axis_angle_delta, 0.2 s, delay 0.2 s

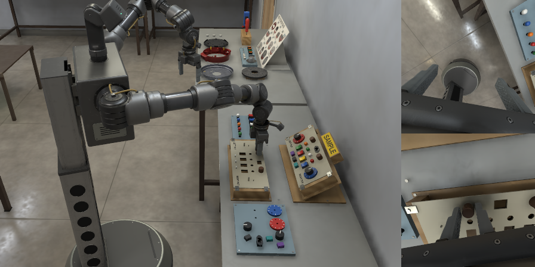R 674 -152 68, 0 0 -100, -21 -98 0, 28. L 481 283 268, 0 0 -100, 47 -88 0, 110. Camera 1 -1415 1069, 25 80 -54, 95 -30 0

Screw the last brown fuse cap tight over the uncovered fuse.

right position: 0.0 0.0 0.0; rotation: -0.01 0.00 1.00 58.7; gripper: 2.8
left position: 0.0 0.0 0.0
